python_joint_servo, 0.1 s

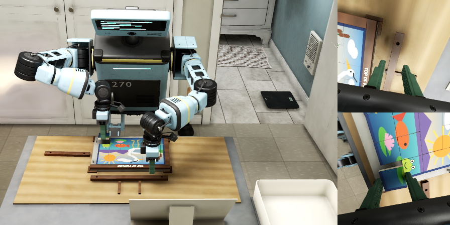R joints 136 33 -115 135 -95 70 11, 360 -122 64, 14 0 -99, 99 0 14, 47. L joints 117 14 -93 66 92 -89 -39, 606 86 77, 0 1 -100, 100 -1 0, 35. Torso joints 417. Base. Camera 1920 44 1173, -84 6 -54, 5 100 4
right.servo_j([2.379, 0.573, -2.008, 2.362, -1.667, 1.220, 0.199])
right.gripper.move(0.047)
left.servo_j([2.040, 0.251, -1.624, 1.149, 1.605, -1.545, -0.681])
left.gripper.move(0.035)
torso.move(0.417)
base.move(0.000, 0.000, 0.000)

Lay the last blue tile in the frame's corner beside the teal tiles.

right.servo_j([2.377, 0.569, -2.007, 2.363, -1.669, 1.221, 0.201])
right.gripper.move(0.043)
left.servo_j([2.039, 0.247, -1.624, 1.142, 1.600, -1.541, -0.684])
